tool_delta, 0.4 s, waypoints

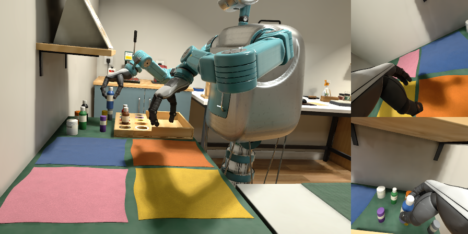R -264 194 1139, -6 87 -49, -99 0 12, 23, tips 16 27 124, 22 65 125, 4 66 125. L -20 201 820, 0 100 0, 67 0 74, 60, tips 15 -10 124, 21 -85 125, 4 -84 125. Base. Camera 1131, 2 22 97, 100 -9 0

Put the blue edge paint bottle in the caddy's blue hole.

R442472485501500500485t501513497i500493498m500494498 L500500500500500500501t500500500i500500500m500500500
